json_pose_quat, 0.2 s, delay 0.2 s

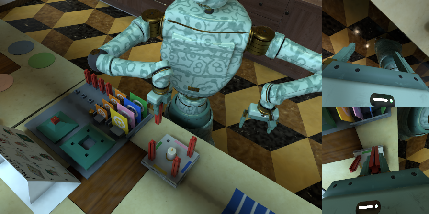R 418 -122 212, -1 -1 -100, -91 40 0, 22. L 348 296 147, -1 -1 -100, 0 -100 1, 110. Base. Camera 1108 12 1009, -66 -12 -74, -23 97 5
{"right": {"position": [0.418, -0.122, 0.212], "rotation": [0.005, 0.546, -0.838, 0.003], "gripper": 0.022}, "left": {"position": [0.348, 0.296, 0.147], "rotation": [0.003, 1.000, 0.000, -0.004], "gripper": 0.110}, "base": [0.000, 0.000, 0.000]}

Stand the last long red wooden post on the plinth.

{"right": {"position": [0.437, -0.068, 0.155], "rotation": [0.001, 0.542, -0.840, 0.001], "gripper": 0.000}, "left": {"position": [0.348, 0.296, 0.148], "rotation": [0.004, 1.000, 0.000, -0.004]}}
